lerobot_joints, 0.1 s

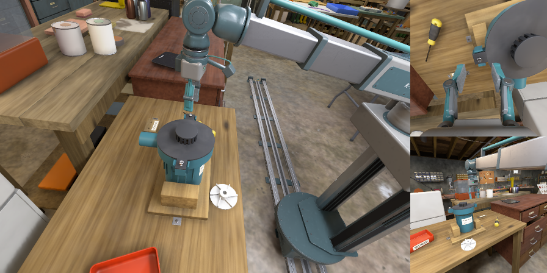R joints -5 100 154 154 0 -100 17, 804 64 274, 0 -1 -100, 21 98 0, 46. Torso joints 674. Base. Camera 777 561 607, -4 -73 -69, -99 -5 11
{"j1.pos": -5.0, "j2.pos": 100.0, "j3.pos": 153.7, "j4.pos": 153.8, "j5.pos": -0.3, "j6.pos": -99.9, "j7.pos": 17.1, "grip.pos": 48, "t1.pos": 674.2, "forward.pos": 0.0, "left.pos": 0.0, "turn_left.pos": 0.0}

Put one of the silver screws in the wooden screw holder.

{"j1.pos": -4.9, "j2.pos": 99.1, "j3.pos": 152.9, "j4.pos": 153.0, "j5.pos": 0.0, "j6.pos": -99.0, "j7.pos": 17.7, "grip.pos": 48, "t1.pos": 674.3, "forward.pos": 0.0, "left.pos": 0.0, "turn_left.pos": 0.0}
